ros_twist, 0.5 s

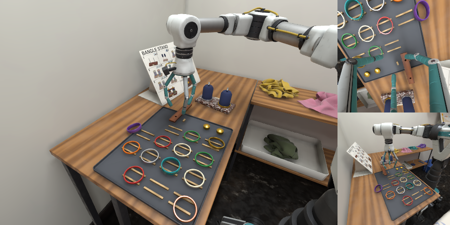R 530 -145 115, 0 0 -100, 65 -76 0, 74, tips 0 -43 199, 38 22 199, -37 22 199. Camera 270 389 485, 42 -71 -56, -85 -52 1

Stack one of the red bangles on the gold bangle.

twist: {linear: {x: 0.012, y: 0.195, z: -0.064}, angular: {x: 0.00, y: 0.00, z: -0.02}}
gripper: {position: 0.074}
thumb: {thumb_x: 0.000, thumb_y: 0.000, thumb_z: 0.000}
index: {index_x: 0.000, index_y: 0.000, index_z: 0.000}
middle: {middle_x: 0.000, middle_y: 0.000, middle_z: 0.000}
